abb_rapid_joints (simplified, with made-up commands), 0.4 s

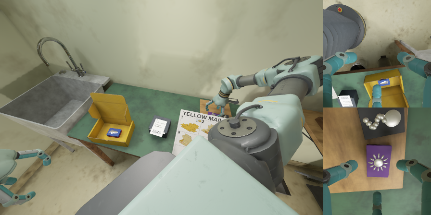R joints 51 98 -96 85 -93 55 57, 215 -675 70, 0 0 -100, -1 100 0, 77, tips 0 -46 146, 40 23 147, -40 23 147. L joints 89 46 -76 127 -127 125 93, 388 193 303, 0 0 -100, 57 82 0, 80, tips 0 48 147, 41 -24 146, -41 -24 147. Torso joints 458. Base. Head -42 49. Camera 83 -54 691, 49 -44 -75, -67 -75 0
T_ROB_R: MoveAbsJ [51.4,97.7,-95.6,84.5,-92.5,54.9,56.8], v10, fine, tool0;
T_ROB_R: g_MoveTo 77.0;
T_ROB_R: Set_thumb [0.0,-46.4,146.2];
T_ROB_R: Set_index [40.3,23.1,146.7];
T_ROB_R: Set_middle [-40.4,23.3,146.7];
T_ROB_L: MoveAbsJ [88.8,46.3,-76.3,127.1,-127.0,125.1,92.7], v10, fine, tool0;
T_ROB_L: g_MoveTo 79.7;
T_ROB_L: Set_thumb [0.0,48.1,146.8];
T_ROB_L: Set_index [41.2,-24.1,146.5];
T_ROB_L: Set_middle [-41.2,-24.1,146.9];
Set_torso [457.9];
Set_base [0.0,0.0,0.0];
Set_head [-41.8,48.6];

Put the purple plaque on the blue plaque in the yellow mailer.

T_ROB_R: MoveAbsJ [49.1,93.0,-99.0,80.3,-88.1,48.5,59.1], v100, fine, tool0;
T_ROB_R: g_MoveTo 77.3;
T_ROB_R: Set_thumb [0.0,-46.6,146.2];
T_ROB_R: Set_index [40.6,23.2,146.7];
T_ROB_R: Set_middle [-40.7,23.4,146.7];
T_ROB_L: g_MoveTo 80.2;
T_ROB_L: Set_thumb [0.0,48.3,146.8];
T_ROB_L: Set_index [41.3,-24.2,146.4];
T_ROB_L: Set_middle [-41.4,-24.4,146.9];
Set_base [0.0,0.2,0.0];
Set_head [-41.7,48.6];
